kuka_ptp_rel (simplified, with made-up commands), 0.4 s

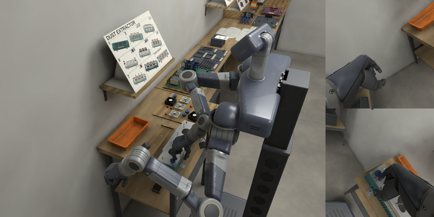R joints -17 81 -103 106 41 -88 102, 283 152 66, 1 -1 -100, 89 45 0, 17, tips 15 24 124, 15 68 125, 6 43 74, -10 40 66, -21 39 60. L joints 93 59 -61 101 66 -84 -7, 418 464 153, -1 0 -100, -100 1 1, 11, tips 15 -29 125, 15 -65 126, 7 -44 74, -10 -40 66, -21 -39 60. Torso joints 551. Base. Camera -69 1030 1064, 36 -72 -59, -89 -45 -1

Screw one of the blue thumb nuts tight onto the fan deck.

R: PTP_REL {A1 -3.00, A2 -0.27, A3 1.71, A4 -6.80, A5 0.78, A6 2.24, A7 -3.32}
R: GRIP(17.6)
R: SET_index({index_x 0.0, index_y 2.8, index_z 0.3})
L: PTP_REL {A1 -0.17, A2 -0.01, A3 -0.13, A4 0.22, A5 -0.25, A6 0.00, A7 0.35}
L: GRIP(10.2)
SET_base({forward -0.3, left 0.1, turn_left 0.05})
